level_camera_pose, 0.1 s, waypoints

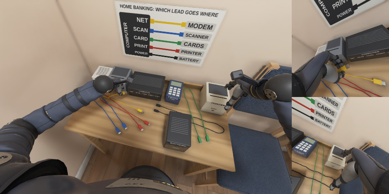R 350 433 312, -13 99 5, 40 0 91, 96, tips 15 -12 123, 23 106 124, 6 106 125, -10 41 66, -21 39 60. L -139 560 432, 14 99 1, 15 -1 -99, 11, tips 15 -35 123, 23 -62 125, 5 -61 124, -10 -42 56, -22 -41 51. Base. Head 9 54. Camera 683, 0 81 58, 100 0 0
R588608328487599505540500591096t500500500i500500500m500500500r500500500l500500500 L465640358514599501515499401011t500500500i500500500m500500500r500500500l500500500 B500500500 E500500

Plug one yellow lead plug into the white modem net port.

R587608328487599505540500591096i499500500m499500500l501499501 L443640360511599507560499420000t501477490i498513495m500511495 B500500501
